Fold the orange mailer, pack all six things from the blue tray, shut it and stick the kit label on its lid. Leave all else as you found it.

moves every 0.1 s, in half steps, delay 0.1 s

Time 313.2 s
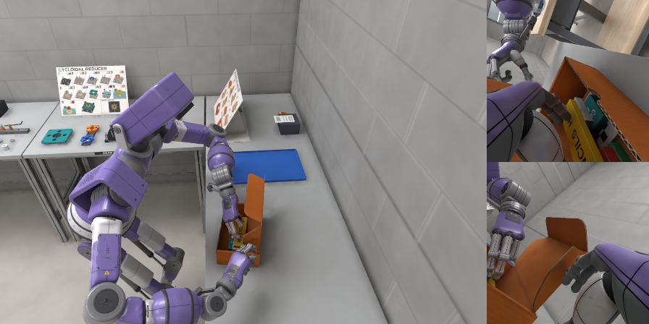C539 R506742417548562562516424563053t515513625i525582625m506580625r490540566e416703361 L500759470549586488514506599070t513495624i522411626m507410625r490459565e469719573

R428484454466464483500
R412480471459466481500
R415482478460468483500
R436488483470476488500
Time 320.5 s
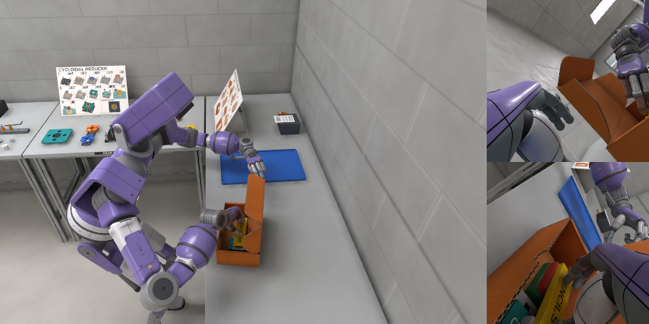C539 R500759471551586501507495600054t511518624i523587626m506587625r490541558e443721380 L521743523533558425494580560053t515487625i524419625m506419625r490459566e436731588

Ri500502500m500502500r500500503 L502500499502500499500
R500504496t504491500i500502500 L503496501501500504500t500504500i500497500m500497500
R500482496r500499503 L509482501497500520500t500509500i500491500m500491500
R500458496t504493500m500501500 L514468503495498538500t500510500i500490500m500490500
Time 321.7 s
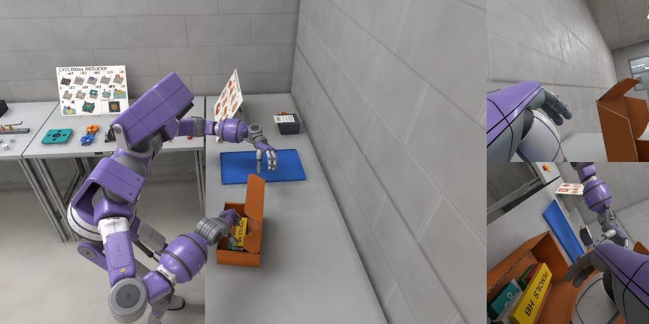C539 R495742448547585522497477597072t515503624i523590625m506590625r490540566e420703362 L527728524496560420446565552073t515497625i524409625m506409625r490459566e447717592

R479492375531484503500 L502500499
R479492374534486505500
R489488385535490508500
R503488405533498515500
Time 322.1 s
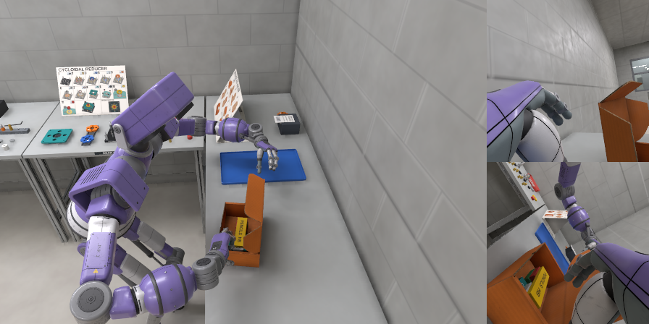C539 R490739424542579545489456589072t515503624i523590625m506590625r490540566e408697359 L527727524495560420445565552073t515497625i524409625m506409625r490459566e447717592

R524486433531506527500 L500500500
R542482457531514538500
R556480473532522546500
R563480481532526552500
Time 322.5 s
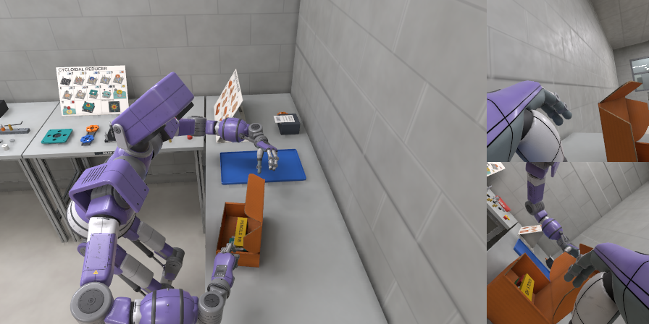C539 R496735412530574560505436576072t515503624i523590625m506590625r490540566e413704361 L527727524495560420445565552073t515497625i524409625m506409625r490459566e447717592

R563480485532526552500
R561480486529524549500
R559480491528524547500
R557480498527524545500
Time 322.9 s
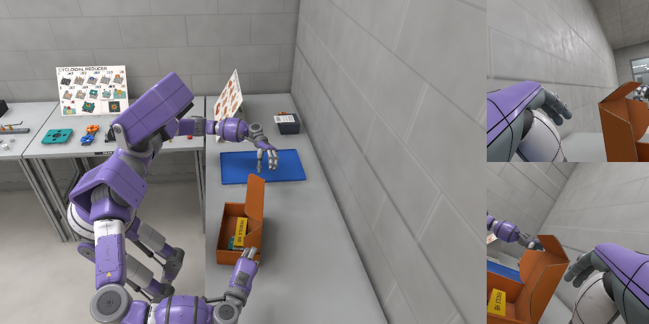C539 R508730409515568572542430557072t515503624i523590625m506590625r490540566e422708364 L527727524495560420445565552073t515497625i524409625m506409625r490459566e447717592

R546486515521520535500
R530492536512512521500
R516496537505506509500
hold
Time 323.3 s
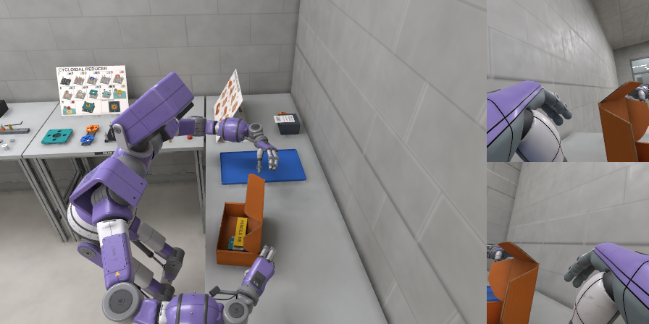C539 R516727414510560579563435542072t515503624i523590625m506590625r490540566e426709366 L527727524495560420445565552073t515497625i524409625m506409625r490459566e447717592

hold
R499500498500500500500
R500500500
hold
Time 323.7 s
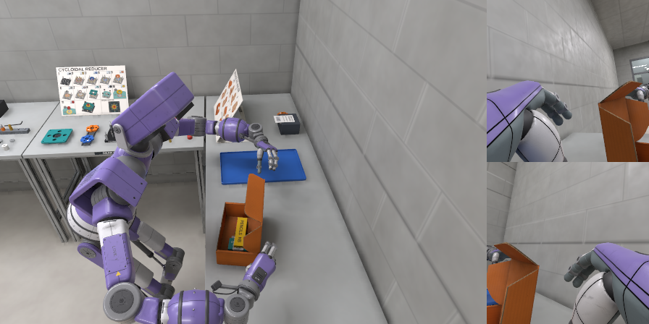C539 R517727415510560579564435541072t515503624i523590625m506590625r490540566e426709366 L527727524495560420445565552073t515497625i524409625m506409625r490459566e447717592

R500500517 L498500484
R501500542 L493500458
R502502570 L490500431
R502500587501500502500 L487500413501500502500
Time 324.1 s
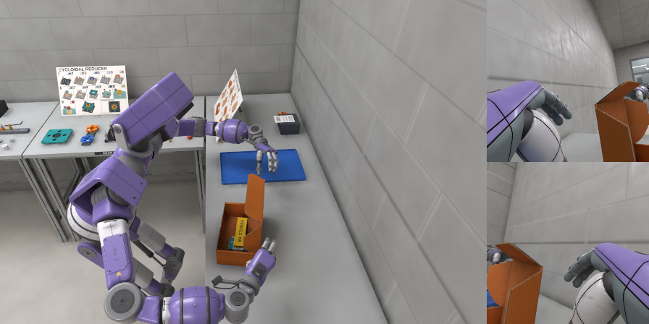C539 R517727423510560579564435541072t515503624i523590625m506590625r490540566e427710366 L526727516495560420445565553073t515497625i524409625m506409625r490459566e448719591

R500500585 L487500413
R499498573 L485500420e516508486
R497500556 L488500438e513504489
R495500544499502498500 L488498451e510504492
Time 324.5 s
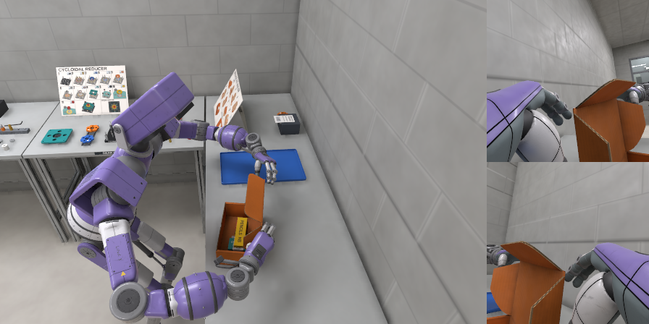C539 R517727438509560580564435541073t515503624i523590625m506590625r490540566e429712368 L523727500494560421445564553073t515497625i524409625m506409625r490459566e451721588

R487500535499502492500 L483502466498500494500e499508496
R474504527499500479500 L474502476497500486500
R461508516498500467500 L463506486497500474500t500499500
R450512510497500458500 L454510496496500461500
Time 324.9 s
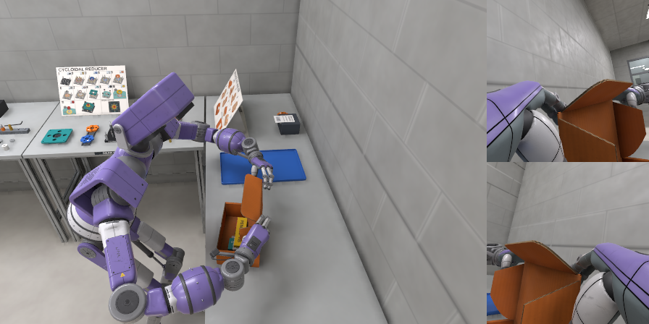C539 R512728444518559579555428542073t514502624i523591625m506590625r490540566e424715368 L518728495500560420452570552074t515498624i524409625m506409625r490459566e448723588

R447518507495500453500 L448516502496500455500t500498500
R447522507496500450500i501500500 L448520504495500451500
R451526505496500450500t501501500 L450526504494500449500t501498500
R455532506496500450500 L455530504494500449500
